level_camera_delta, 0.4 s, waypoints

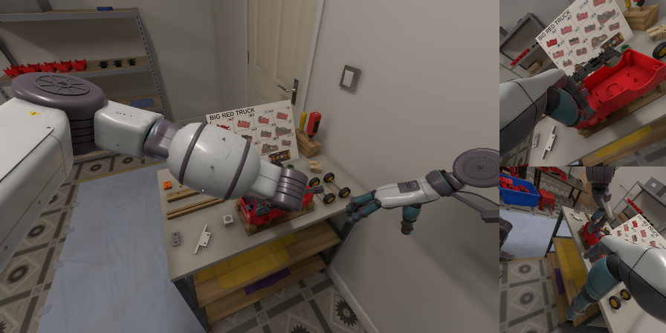R 370 501 330, 0 100 0, -95 0 31, 119, tips 21 -14 152, 30 130 154, 6 130 154. L 48 548 424, -5 100 3, 37 4 -93, 0, tips 22 -48 153, 33 -67 154, 10 -66 154. Base. Camera 661, 0 66 76, 100 0 0

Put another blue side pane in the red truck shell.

R499500500500501500500t500500500i500500500m500500500 L500508499500500500501t502484494i499506498m499509495 B500499500
